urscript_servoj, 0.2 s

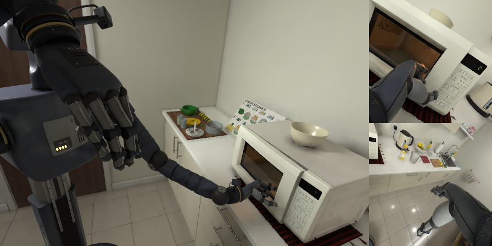R joints 131 37 -84 98 94 -97 62, 490 -128 550, 0 0 -100, 100 0 0, 96, tips 15 -12 123, 21 106 124, 4 106 125, -13 107 122, -28 104 102. L joints 33 12 -9 55 103 42 -16, 763 407 133, 97 9 -22, 4 -97 -25, 28, tips 15 -22 124, 14 -87 126, 7 -44 75, -10 -40 66, -22 -39 59. Torso joints 844. Base. Camera 716 -290 701, -44 79 -41, 86 51 6
servoj([2.2795, 0.6473, -1.4705, 1.7179, 1.6426, -1.7006, 1.0782]) # right
rq_move(0) # right
set_thumb([0.015, -0.012, 0.123]) # right
set_index([0.021, 0.106, 0.124]) # right
set_middle([0.004, 0.106, 0.125]) # right
set_ring([-0.013, 0.107, 0.122]) # right
set_little([-0.028, 0.104, 0.102]) # right
servoj([0.5781, 0.2033, -0.1634, 0.9581, 1.8057, 0.7317, -0.2855]) # left
rq_move(179) # left
set_thumb([0.015, -0.022, 0.124]) # left
set_index([0.014, -0.087, 0.126]) # left
set_middle([0.007, -0.044, 0.075]) # left
set_ring([-0.010, -0.040, 0.066]) # left
set_little([-0.022, -0.039, 0.059]) # left
set_torso([0.844])
set_base([0.000, 0.000, 0.0000])

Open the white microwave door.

servoj([2.2778, 0.6473, -1.4716, 1.7164, 1.6407, -1.6990, 1.0765]) # right
servoj([0.3969, 0.2261, -0.1541, 1.2358, 1.9127, 0.6763, -0.4470]) # left
rq_move(206) # left
set_thumb([0.014, -0.023, 0.124]) # left
set_index([0.016, -0.066, 0.124]) # left
set_middle([0.006, -0.044, 0.075]) # left
set_ring([-0.010, -0.040, 0.065]) # left
set_little([-0.021, -0.038, 0.059]) # left
set_base([0.000, 0.000, -0.0005])
